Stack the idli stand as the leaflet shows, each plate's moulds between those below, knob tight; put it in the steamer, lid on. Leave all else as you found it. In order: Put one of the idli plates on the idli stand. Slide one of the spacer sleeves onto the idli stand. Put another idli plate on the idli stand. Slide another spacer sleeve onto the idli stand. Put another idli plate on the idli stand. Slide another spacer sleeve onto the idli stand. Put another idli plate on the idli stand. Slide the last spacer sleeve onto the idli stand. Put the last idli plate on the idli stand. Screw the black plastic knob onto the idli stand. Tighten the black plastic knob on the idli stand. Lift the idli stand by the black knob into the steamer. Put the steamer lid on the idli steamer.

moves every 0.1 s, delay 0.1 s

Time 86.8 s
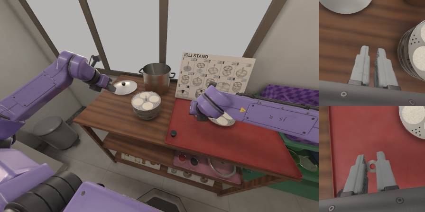C545 R536600337509584553599499484018e604551267 L435589367517583553595500469014e373576280 E517545

R435487533501489501500
R435487534501489501500
R435487534501489501500
R435487534501489501500
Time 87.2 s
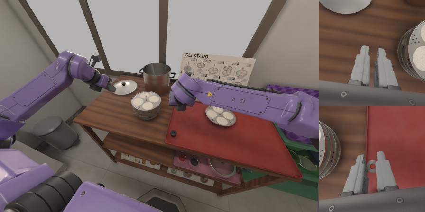C545 R515596348503584554600499496018e587550278 L435589367517583553595500469014e373576280 E517545

R435486533501489501500
R435486533501489501500
R436487533501489500500
R439488532501489500500
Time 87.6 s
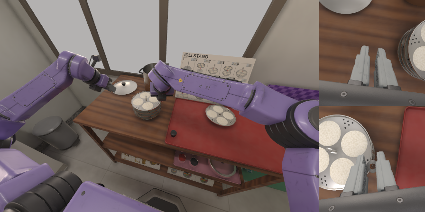C545 R494591358496584553600499508018e567551284 L435589367517583553595500469014e373576280 E517545

R448491527501491501500
R461493521501493501500
R477496513
R490497507
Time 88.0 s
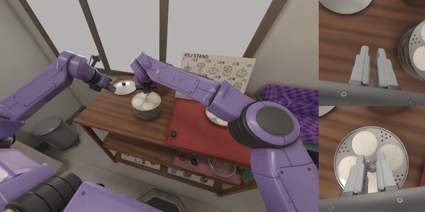C545 R479589365492584553599500516018e550554285 L435589367517583553595500469014e374576280 E517545

hold
hold
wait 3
R500505500
R499509499
